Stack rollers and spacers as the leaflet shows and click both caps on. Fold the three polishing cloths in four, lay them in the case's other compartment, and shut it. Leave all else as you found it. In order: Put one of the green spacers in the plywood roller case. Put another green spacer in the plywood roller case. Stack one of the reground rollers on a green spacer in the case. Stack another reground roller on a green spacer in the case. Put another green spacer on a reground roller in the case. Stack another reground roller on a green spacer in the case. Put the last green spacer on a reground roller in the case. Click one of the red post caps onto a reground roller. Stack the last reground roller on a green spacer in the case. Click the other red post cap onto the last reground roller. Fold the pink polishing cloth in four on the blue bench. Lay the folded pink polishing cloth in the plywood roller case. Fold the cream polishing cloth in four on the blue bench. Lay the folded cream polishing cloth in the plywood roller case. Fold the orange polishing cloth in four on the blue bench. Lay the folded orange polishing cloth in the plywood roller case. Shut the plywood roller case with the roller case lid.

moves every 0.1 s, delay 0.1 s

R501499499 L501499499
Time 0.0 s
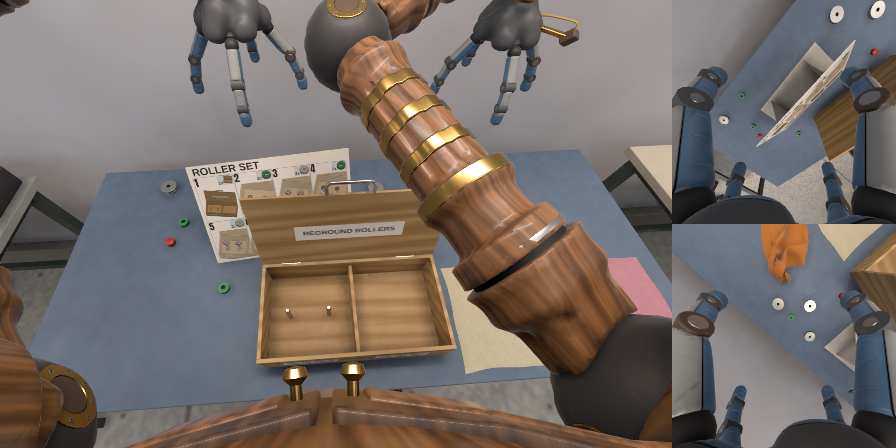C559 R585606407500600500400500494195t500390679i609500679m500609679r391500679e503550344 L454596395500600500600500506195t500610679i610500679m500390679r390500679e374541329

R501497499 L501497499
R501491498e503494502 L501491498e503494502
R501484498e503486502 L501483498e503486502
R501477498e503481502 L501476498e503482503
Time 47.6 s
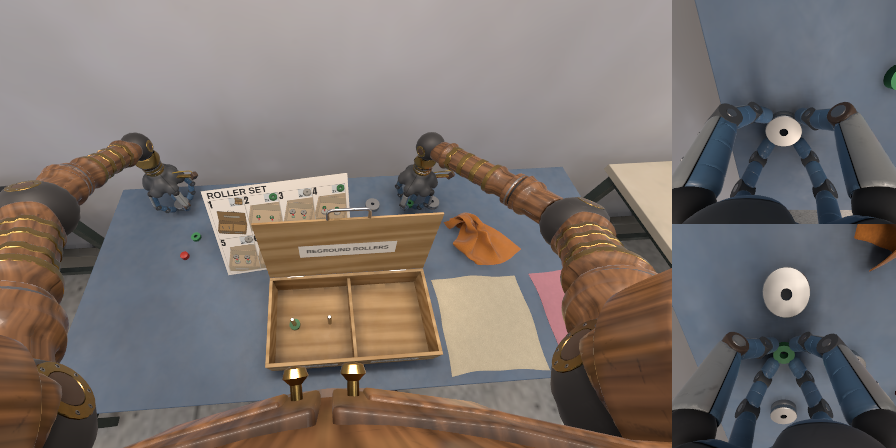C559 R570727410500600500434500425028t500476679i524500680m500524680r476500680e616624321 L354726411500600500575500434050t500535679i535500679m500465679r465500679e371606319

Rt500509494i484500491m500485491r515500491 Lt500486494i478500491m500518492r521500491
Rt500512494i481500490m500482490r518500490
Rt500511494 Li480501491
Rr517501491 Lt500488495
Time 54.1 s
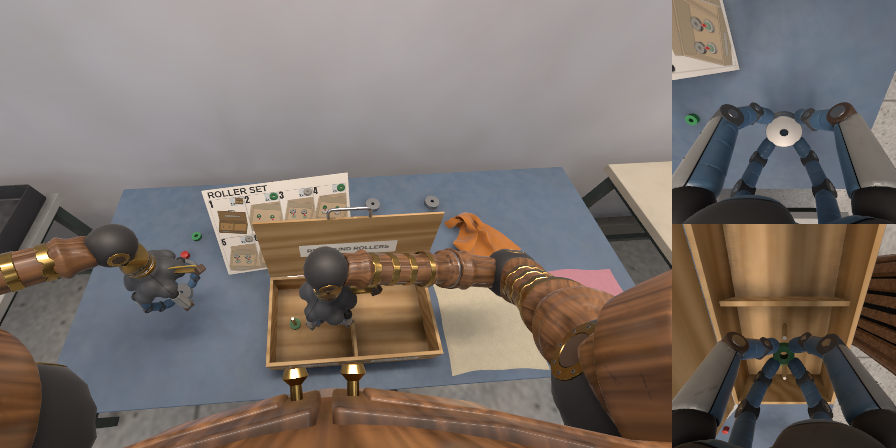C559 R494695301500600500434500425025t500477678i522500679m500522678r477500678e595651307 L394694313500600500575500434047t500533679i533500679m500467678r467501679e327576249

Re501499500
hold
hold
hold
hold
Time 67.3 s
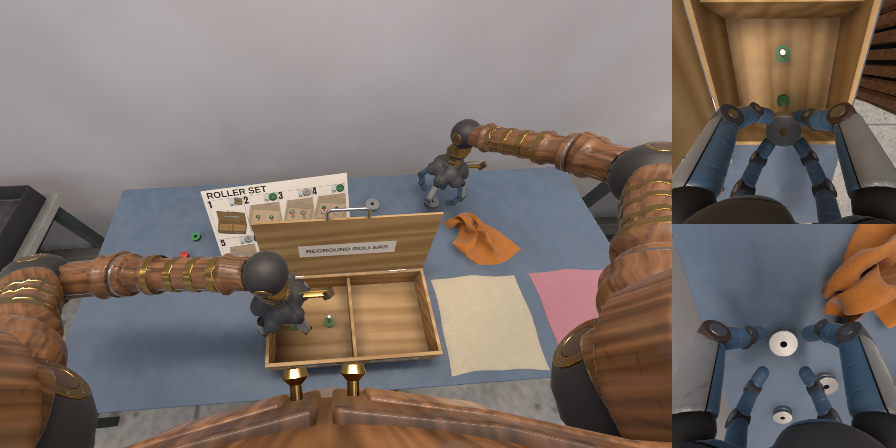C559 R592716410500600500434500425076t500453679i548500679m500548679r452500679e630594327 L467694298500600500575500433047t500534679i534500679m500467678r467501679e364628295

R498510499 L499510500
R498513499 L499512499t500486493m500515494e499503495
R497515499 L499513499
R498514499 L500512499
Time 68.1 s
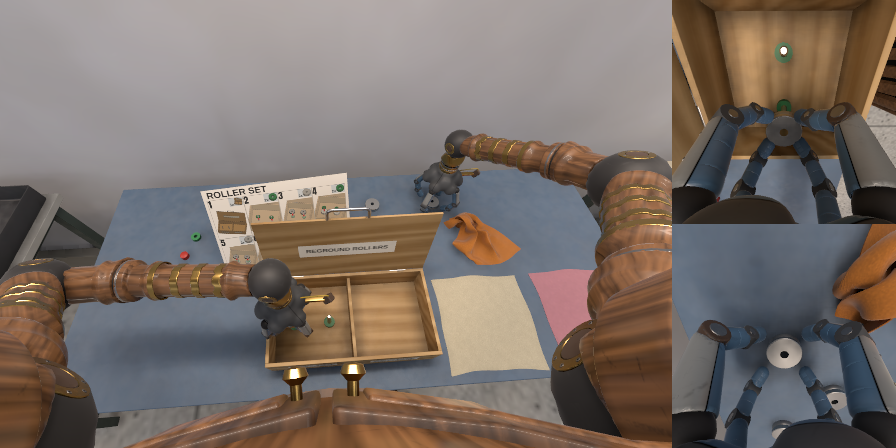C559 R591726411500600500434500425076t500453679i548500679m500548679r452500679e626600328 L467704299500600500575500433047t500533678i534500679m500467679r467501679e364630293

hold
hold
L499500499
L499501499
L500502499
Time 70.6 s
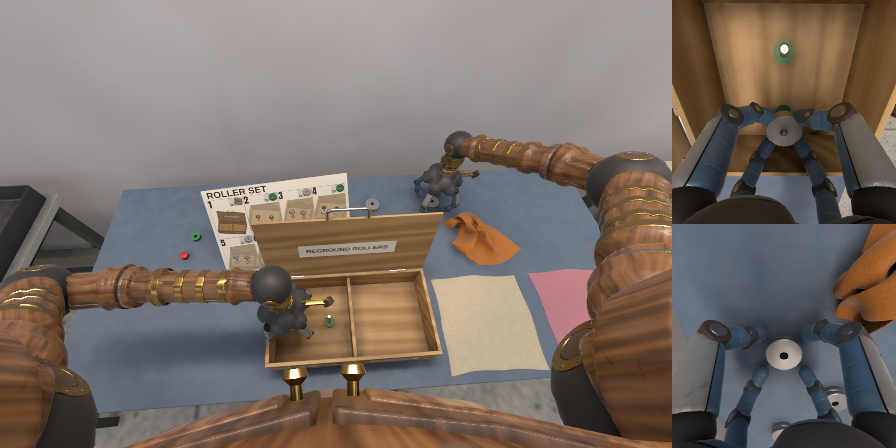C559 R591726411500600500434500425076t500453679i548500679m500548679r452500679e626600328 L467712299501600500575499434047t500534678i534500679m500467679r467501679e364631291

L500502499
L499502499
L499502499
L499502499
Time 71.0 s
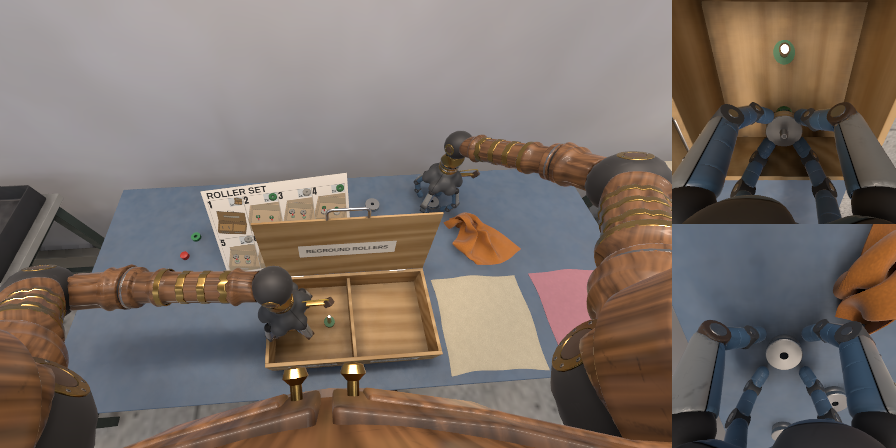C559 R591726411500600500434500425076t500453679i548500679m500548679r452500679e626600328 L467713299501600500575499434047t500534678i534500679m500467679r467501679e364632291

L499502499
L499502498
L499503498
hold
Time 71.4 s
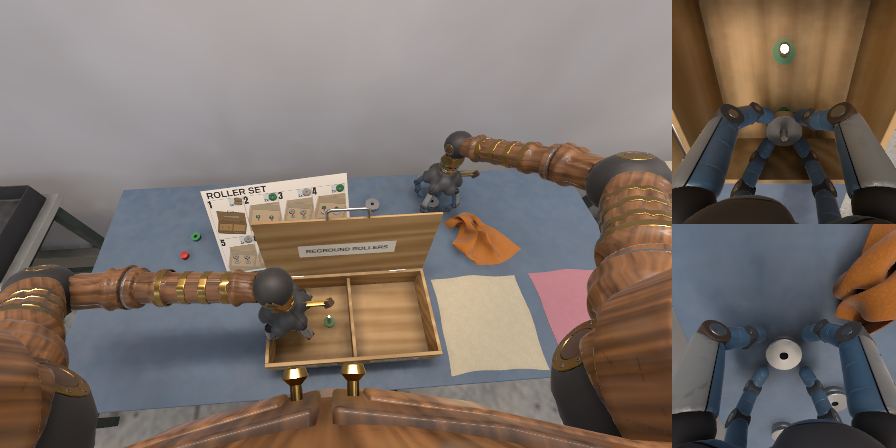C559 R591726411500600500434500425076t500453679i548500679m500548679r452500679e626600328 L467714299500600500575500434047t500533678i534500680m500467679r467501679e364632291

hold
L499498499
Lm499515493r520502491
hold
hold
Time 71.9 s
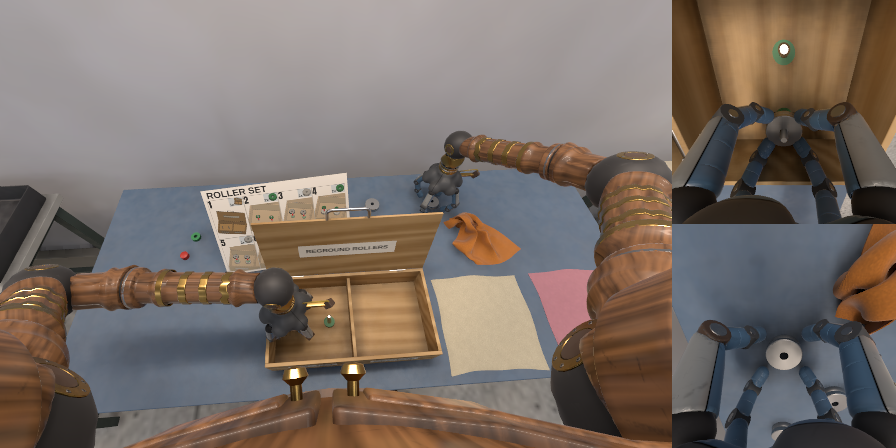C559 R591726411500600500434500425076t500453679i548500679m500548679r452500679e626600328 L468715299500600500575500434047t500534678i534501680m500467679r467501679e364632291

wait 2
Rt500505500i494500500m500495500r505500500 L498500499t500493497i490501496m499508497r510501496
Lt500499500i499500500m500501500r501500500
Rt500505500m500495500r505500500 Lt500501500i501500500m500499500r499500500
Rt500505500i494500500m500495500r505500500 Lt500501500i501500500m500498500r499500500
Rt500505500i494500500m500495500r505500500 Lt500502499i502500499m499497499r498500499
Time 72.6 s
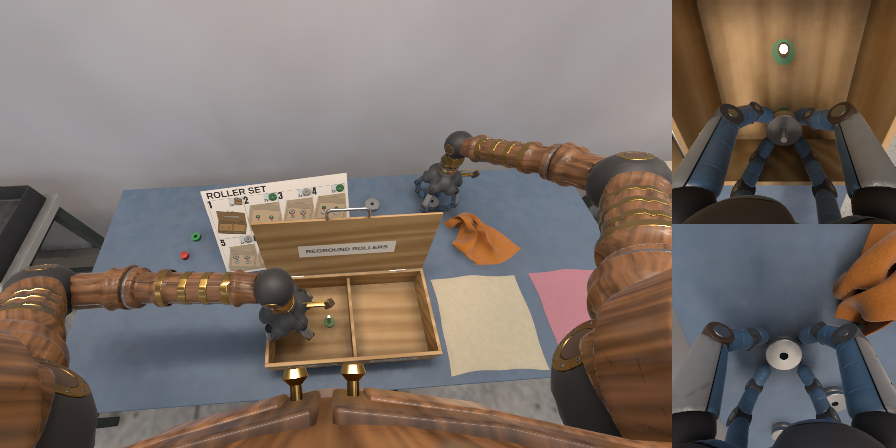C559 R590726411500600500434500425066t500457679i543500679m500544679r457500679e625600328 L467715299500600500575500434050t500535679i535501680m501466679r466501680e364632291

Rt500505500i494500500m500495500r505500500 Lt500503500i503500500m499496500r497500500
Rt500505500i494500500m500494500r505500500 Li504500500m499493500r495500500
Rt500505500i494500500m500495500r505500500 Lt500501500m499492501r494500500
Rt500505500i498500500m500494500r505500500 L498500499m498492501
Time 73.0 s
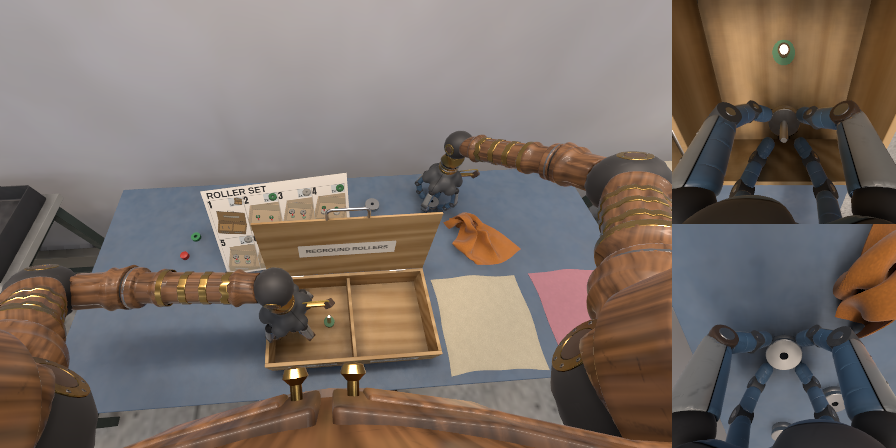C559 R590726411500600500434500425055t500464679i536500679m500538679r462500679e625601328 L468715299500600500575500434052t500538679i538501680m501466678r464501679e364632291

Rt500500499i500500499m500494500r505500500 Lm498492502
Rt500503498i494500497m500496498r504500498 Lm498492502r496499501
Rt500508497i486500495m500490495r510500496
Rt500513495i480500492m500484492r516500493 Lm497493501r497498501
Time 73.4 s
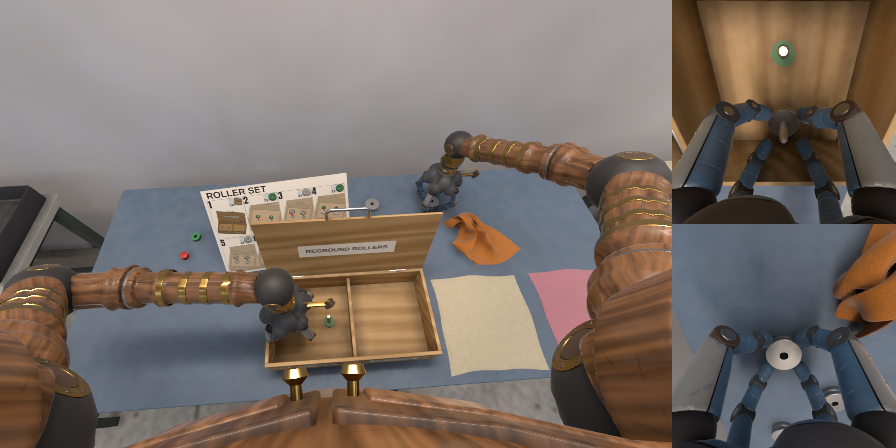C559 R590726411500600500434500425050t500465679i535500679m500534679r466500679e625600328 L468715299500600500575500434056t500538679i539501680m501462678r461502679e364632291

Rt500514495i480500492m500482492r517500492 Lm497493501r497498501
hold
Rt500512495
Ri481498492 Lm496493501
hold
Lr499498500
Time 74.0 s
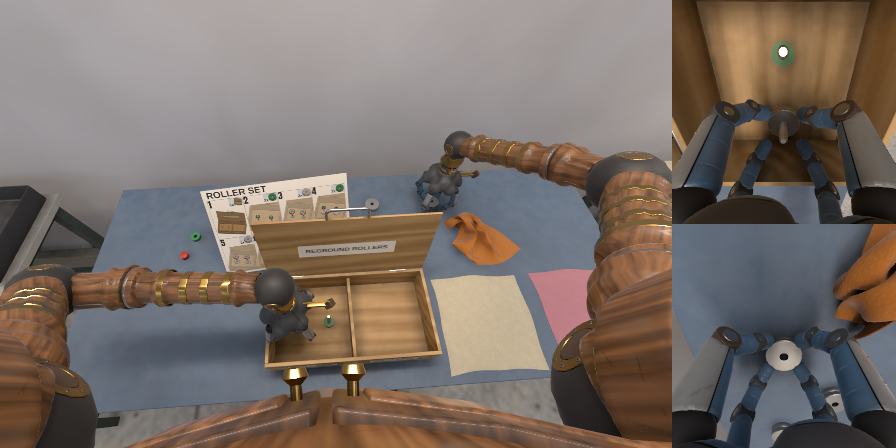C559 R590726411500600500434500425047t500467679i533501679m499534679r466500679e625600328 L468715298500600500575500434057t500538679i539501680m501461678r461501679e364632291

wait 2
R499492499 L496494500m496493502
R499484499 L496487500m495494502
R500475499 L497479499
R499468497 L497473499r501501500e497494502
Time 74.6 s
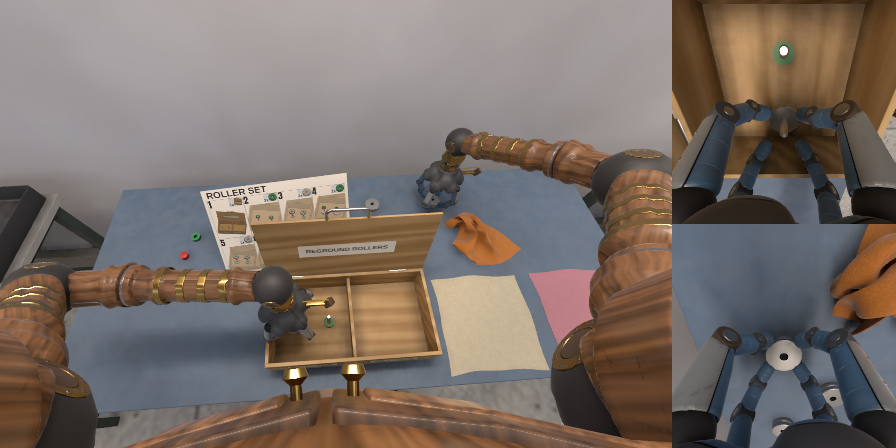C559 R590722410500600500434500425047t500467679i533501679m499534679r466500679e627599328 L467711298500600500575500434060t500538679i539501680m500458679r460499679e364631292

R501464492m502482492r517501492 L495469499m498498500e495493501
R503464484 L491468500t500501500i501500500m502503499r500501500e492489501
R506468474e521477487 L483474501i500500499m503505499e484483497
R508473466e524479482 L473482503t500498500i497499499m503505499r503500499e478477490
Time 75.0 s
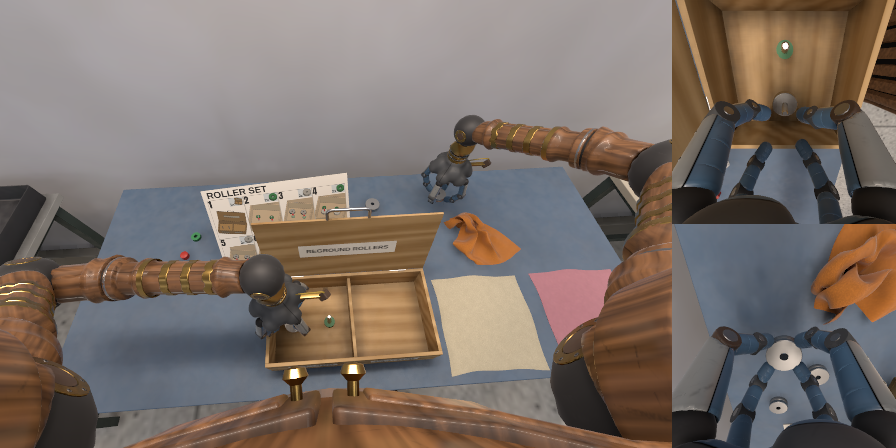C559 R592708406500600501434501425047t500467679i533500679m500534679r466500678e634589324 L465697299501600500575499434062t500538679i540501680m497457680r461500679e361627292

R508477461e524482478 L465490504t500499500i495499499m502503499r504500499e470472482
R507480459e523484476 L459495505t500495498i490499497m501508497r510500497e468469475
R506483457e521486475 L456497505t500499500i499500500m500502500r501500500e468467472
R506486457e520488475 L456497506t500496499i495500498m500507498r506500498e470465471
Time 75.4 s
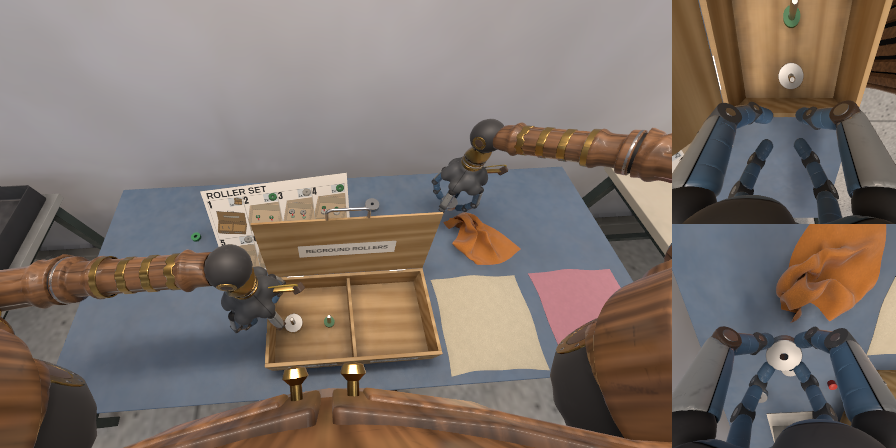C559 R595698389500600501434501425047t500467679i534500679m500534679r466500678e646580314 L449693302501600500575500434052t500535678i533500678m500463678r466500678e348615285

R505491456e518490475 L457498506t500501501i504500501m500499501r497500501e474466471
R505494455e516492475 L458498507i503500501e478467472
R503496453e515494474 L458498508t500502501e481467473
R503497454i481497492e514494474 L458498510m500499501e484469474
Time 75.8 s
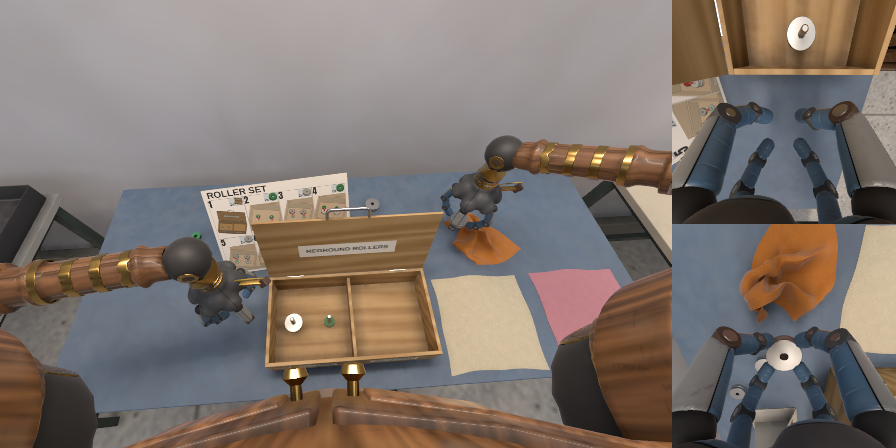C559 R597695370500600501434501425047t500467679i534500679m500534679r466500678e656574301 L430693305501600500575499434052t500535678i535500678m500464678r465500678e336600271

R503498454e513495474 L458499511e487472476
R502498454e512495473 L459499512e489473479
R502498453 L459499513e492475482
R503498454 L459500513
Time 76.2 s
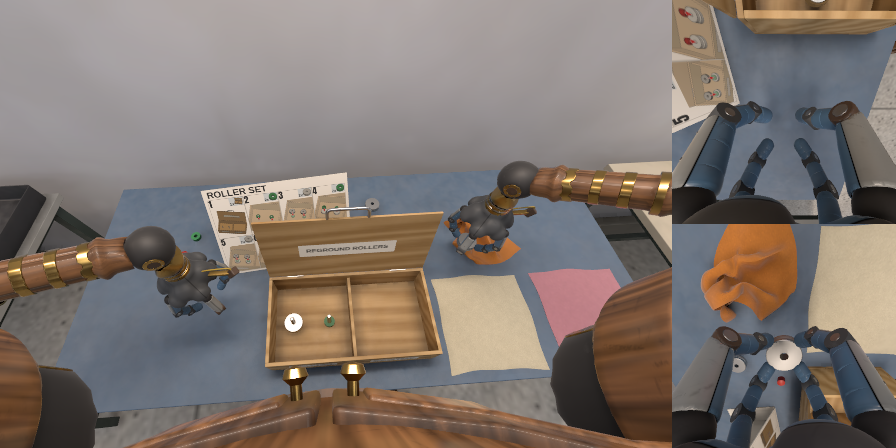C559 R599695350500600501434501425047t500467679i534500679m501534679r467500678e662572288 L412692311501600500575499434053t500536679i536500679m500463679r464500678e329587260

R503498454 L460500513
R501498455 L460499514
R497498458 L459499515e497484489
R492498463 L459500515e497488488
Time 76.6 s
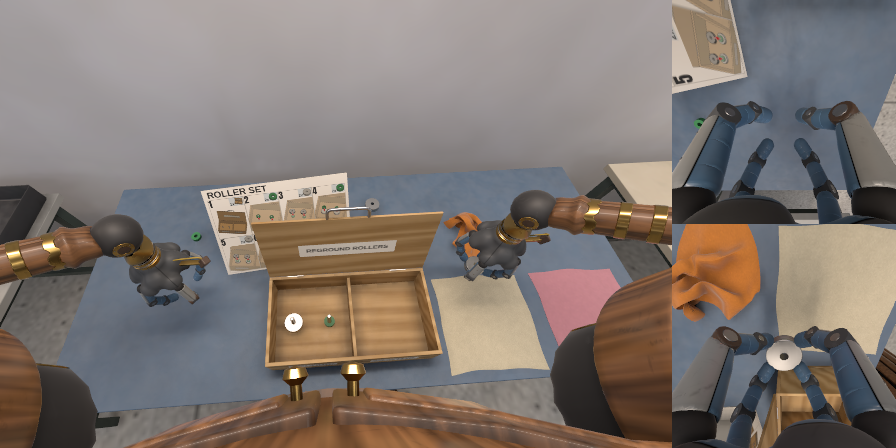C559 R599694330500600501433501425047t500467679i534500679m501534679r467500678e667570273 L394692318501600500575499434053t500536679i536500679m500463679r464500678e327576254

R485498469i481498491r516499493 L460500514
R478499475 L462500515501500501500
R471499481 L466501517
R465499486 L470501518
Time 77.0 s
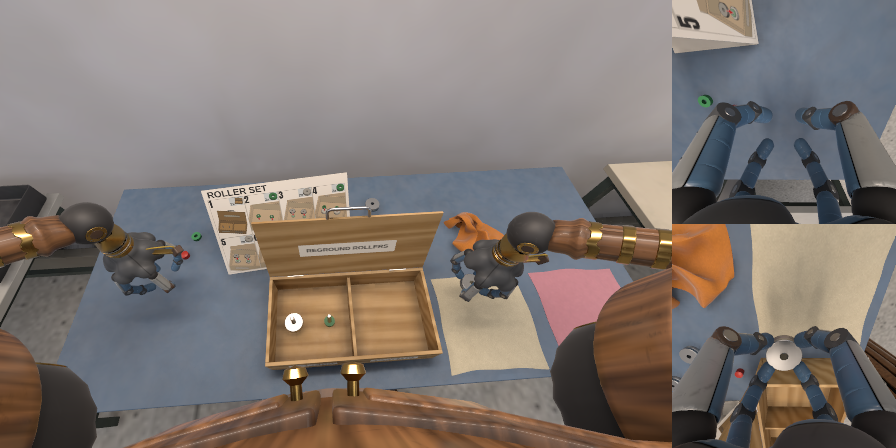C559 R592694318500600501433501425047t500466679i534500679m501534679r467500678e668572267 L377692326501600500575500434053t500536679i536500679m500463679r464500678e326571250

R459499491 L476501520500495500500
R456499493 L481502521500490500500
R455499494 L487503523500487501500
R455499494e480534535 L492503525501485501500e504514515
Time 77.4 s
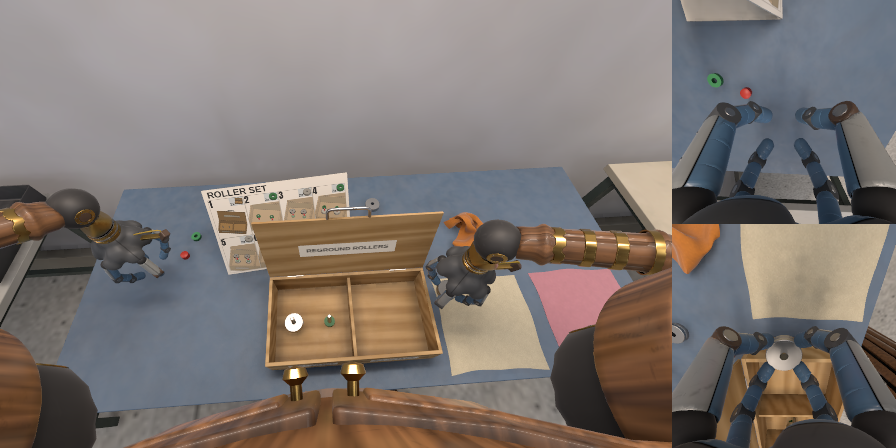C559 R573694314500600500433500425047t500466679i534500679m501534679r467500678e664583277 L367693335501600500581499442053t500536679i536500679m500463679r464500678e326570253

R454498494e477536535 L496504527501485500500e504516517
R455498494e473536535 L498504527500485500500e505514521
R455499494 L498504527500485501500
R455499494 L499504528501485501500
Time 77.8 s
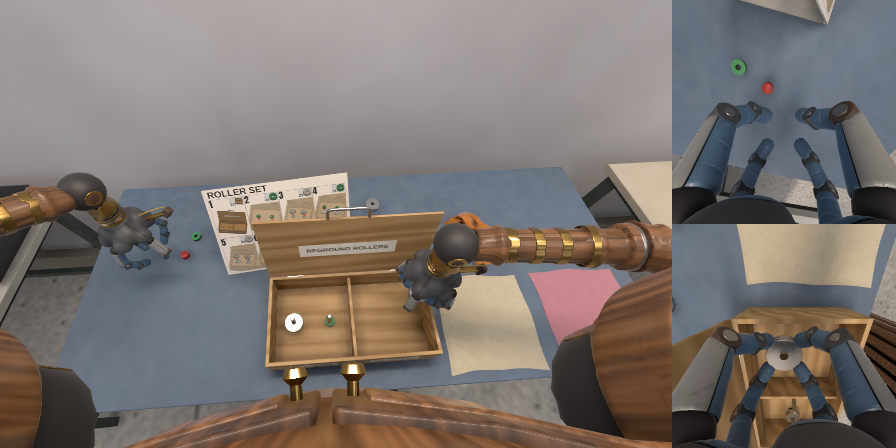C559 R553694312500600500433500425047t500466679i534500679m500534679r467500678e655599292 L365696347501600499593499463053t500536679i536500679m500463679r464500678e328576261

R455499493 L499504528501486500500
R456499492 L499503528501486500500
R456499491e459533526 L498503528501485501500
R456499490e457533523 L499504527500485501500
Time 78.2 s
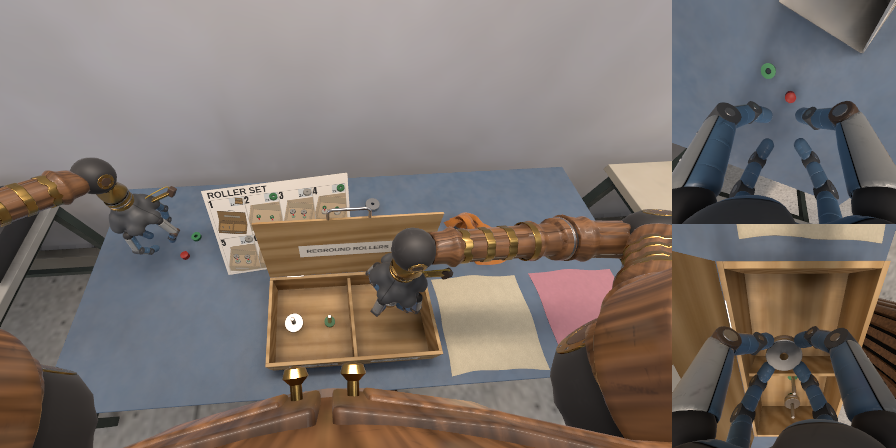C559 R533694309500600500433500425047t500466679i534500679m500534679r467500678e639614307 L364698360501600500599499485053t500536679i536500679m500463679r464500678e331581270

R456499490e455530521 L502507524500486500500
R457499489e453528519 L505511522501487500500
R457499488e452526516 L510518518501492501500
R458499488e453524513 L515524513501497501500
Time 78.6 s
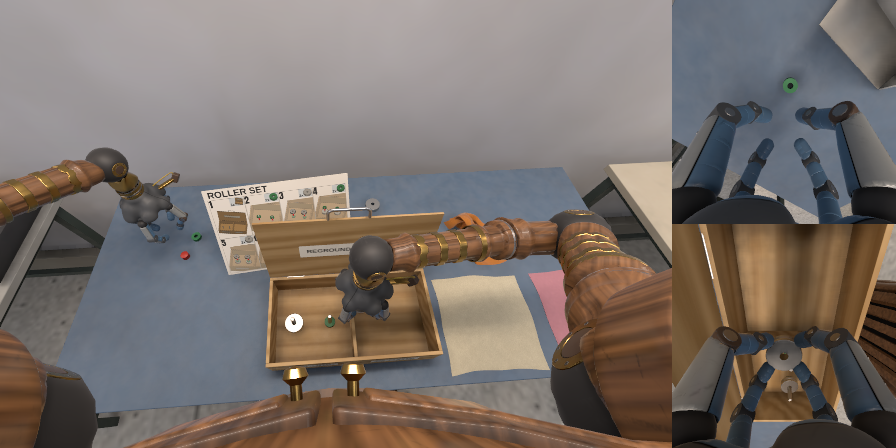C559 R513694305501600500434500425047t500466679i534500679m500534679r467500678e619628317 L366703371501600500600499505053t500536679i536500679m500463679r464500678e336586280

R464499489 L517525509
R470499490e465507514 L516523505
R478499493e473494520 L513516503
R485499495e482494515 L509511501
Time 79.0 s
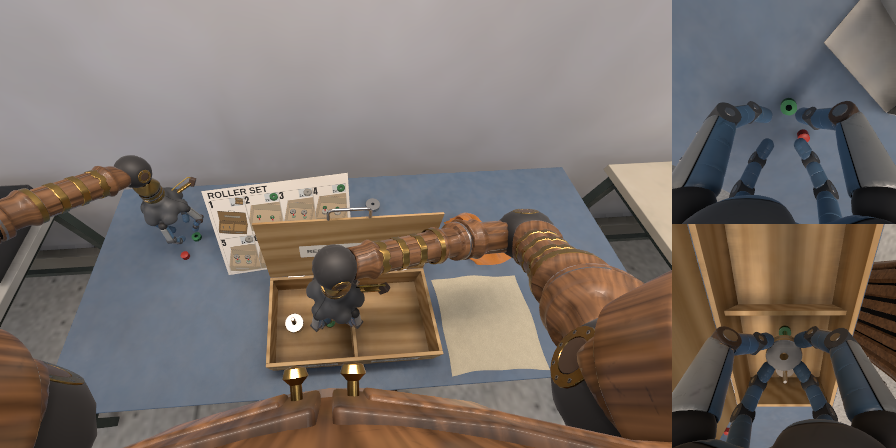C559 R498694301501600500434501425047t500466679i534500679m500534679r467500678e600636323 L372714375501600500600500507053t500536679i536500679m500463679r464500678e341594287

R493498497 L506505500
R499498498
L501498499
hold
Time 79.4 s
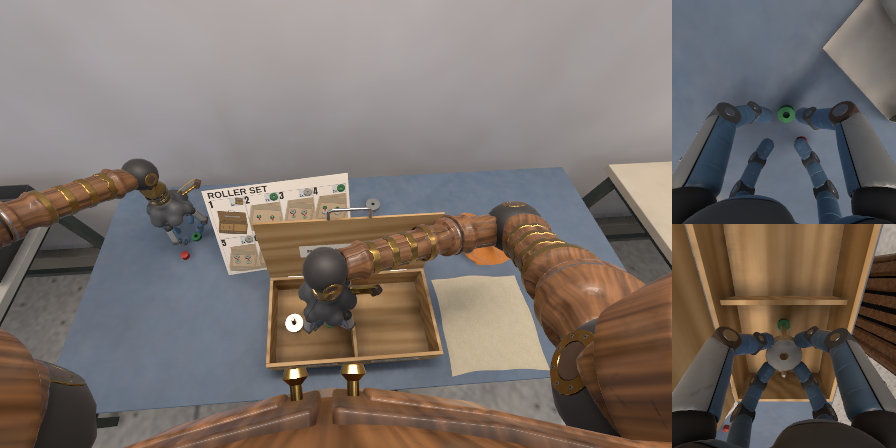C559 R495694300500600500434500425047t500466679i534500679m500534679r467500678e594634327 L374716375500600500600500507053t500536679i536500679m500463679r464500678e342596288

hold
hold
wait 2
R503499499 L502498499
hold
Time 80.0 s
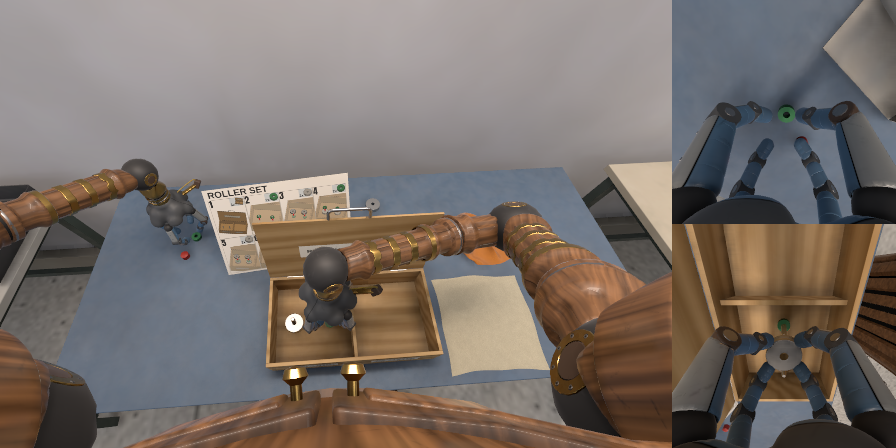C559 R495694300500600500434500425047t500466679i534500679m500534679r467500678e594634327 L374716375500600500600500507053t500536679i536500679m500463679r464500678e342596288

L502498499
R501499499
hold
R501500499 L501500499
R501502499 L502502499
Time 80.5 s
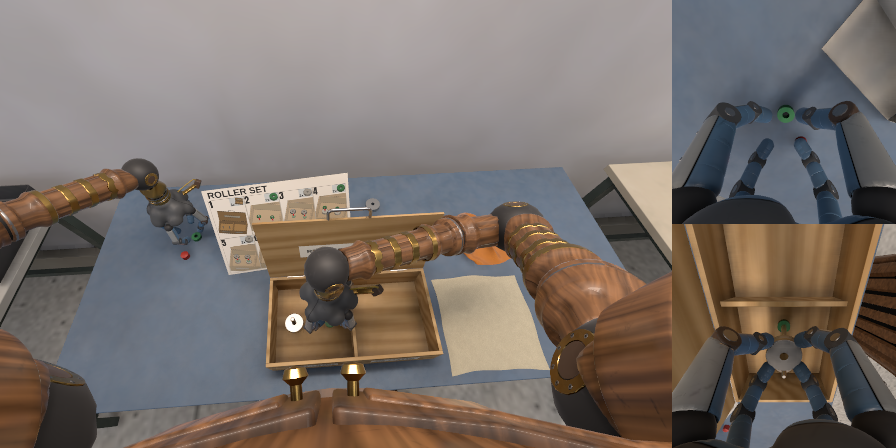C559 R495694300500600500434500425047t500466679i534500679m500534679r467500678e595634327 L374716375500600500600500507053t500536679i536500679m500463679r464500678e342596288

R501505499 L503505500
R501509500 L504508500500501500500
R500512500t501513494m501483492r515499493 L504511500
R501513499 L503513500
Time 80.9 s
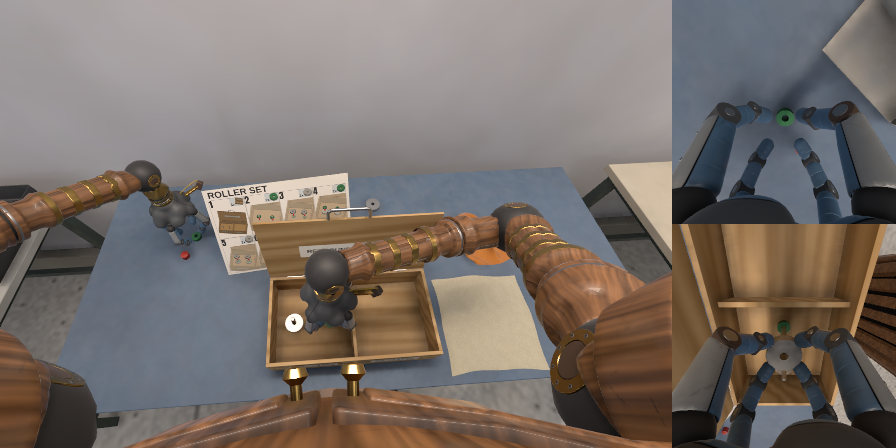C559 R495697300500600500434500425047t500466679i534500679m500534679r467500678e595634326 L375719376501600500600499506053t500536679i536500679m500463679r464500678e343598289

R501513499 L502512499
R501511499 L502509499
R501507499 L502506499500500501500
L501503499
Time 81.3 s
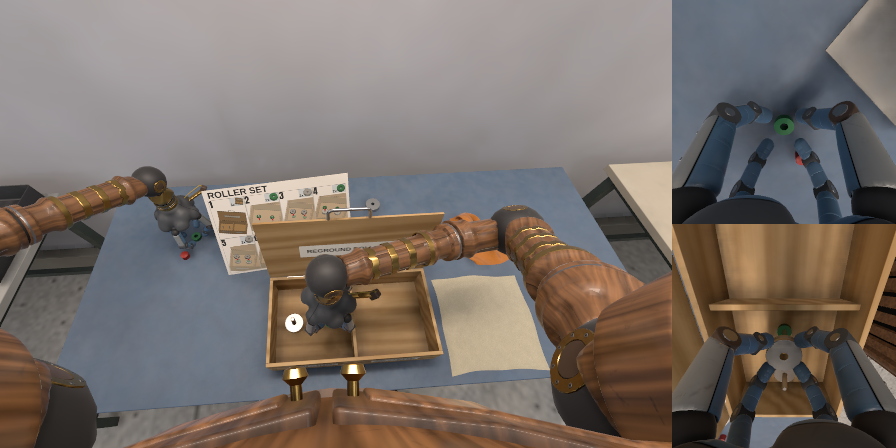C559 R495703300500600500434500425047t500466679i534500679m500533678r466500678e596635325 L376724376501600500600499506053t500536679i536500679m500463679r464500678e345601290

hold
hold
hold
R501500499
R501501499
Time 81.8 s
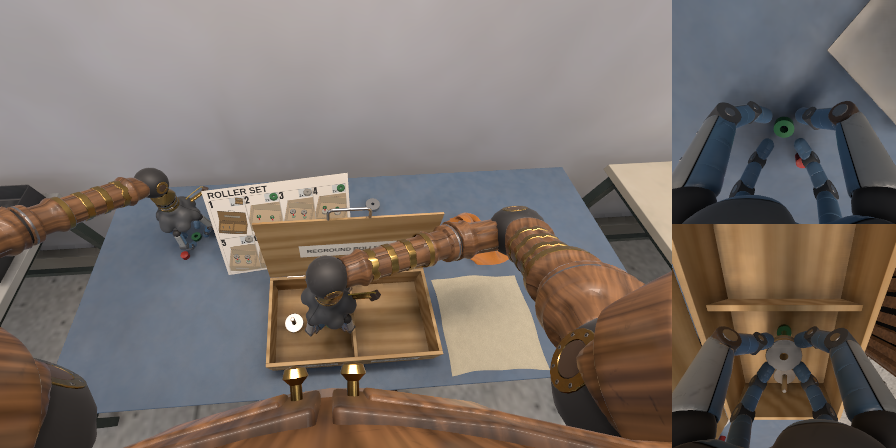C559 R495704300500600500434500425047t500466679i534500679m500533678r466500678e596636325 L376725376500600500600500506053t500536679i536500679m500463679r464500678e346602291

R501502499
R501502499
R501502499
R501502499
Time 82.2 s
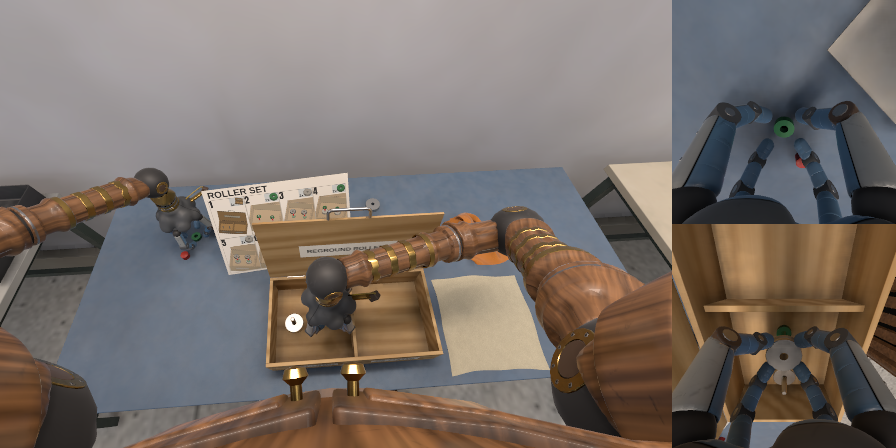C559 R495706300500600500434500425047t500466679i534500679m500533678r466500678e596636325 L376725376500600500600500506053t500536679i536500679m500463679r464500678e346602291

R501501499
R501501499
R501502499
R501502499
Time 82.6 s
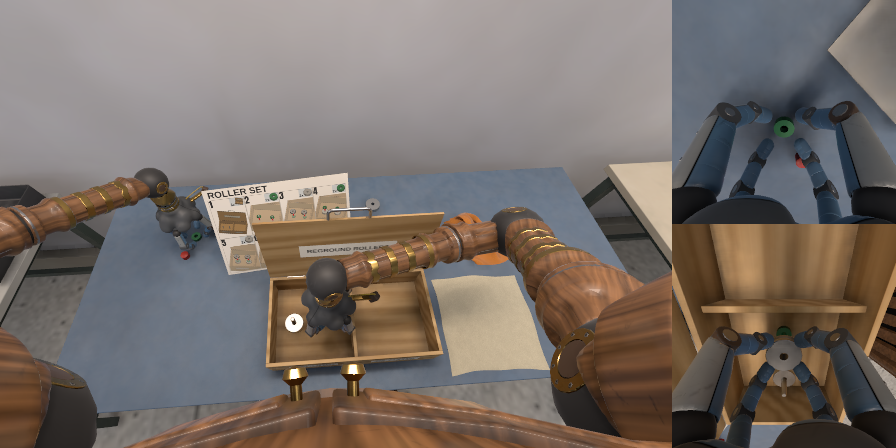C559 R495707300500600500434500425047t500466679i534500679m500533678r466500678e596636324 L376725376500600500600500506053t500536679i536500679m500463679r464500678e346601291

R501502499
R501502499499499500500
R501502499
R501502499
